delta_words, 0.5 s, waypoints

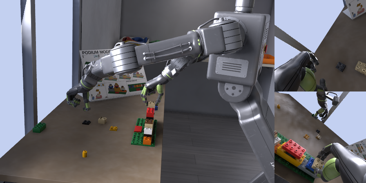R 96 445 1400, -2 100 -1, -100 -2 7, 26, tips 15 27 124, 24 68 125, 6 68 125, -10 43 56, -22 42 51. L -222 469 1314, 0 100 1, 80 1 -59, 28, tips 16 -17 107, 16 -77 108, 6 -43 74, -10 -41 66, -21 -39 60. Base. Camera 1293, 2 27 96, 100 -6 0

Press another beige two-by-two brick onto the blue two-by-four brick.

R right 1 down 9 away 1 tipaway 0 close 15t502524492i499488497m500487495r500500500l500500500 L right 0 open 1t500500500i500500499m500500500r500500500l501500500
